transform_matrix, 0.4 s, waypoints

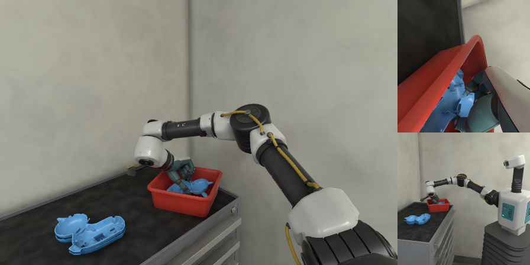R 273 -667 38, -56 8 -82, -17 -99 2, 22, tips 15 20 124, 16 71 125, 6 45 63, -10 42 56, -22 41 51. Camera 249 82 480, -1 -95 -31, -100 1 0
matrix: 0.809 -0.169 -0.563 0.273 -0.148 -0.986 0.082 -0.667 -0.568 0.017 -0.823 0.038; gripper: 0.022; thumb: 0.015 0.020 0.124; index: 0.016 0.071 0.125; middle: 0.006 0.045 0.063; ring: -0.010 0.042 0.056; little: -0.022 0.041 0.051

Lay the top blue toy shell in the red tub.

matrix: 0.809 -0.169 -0.563 0.272 -0.148 -0.986 0.083 -0.666 -0.568 0.016 -0.823 0.031; gripper: 0.008; thumb: 0.016 0.030 0.122; index: 0.017 0.062 0.123
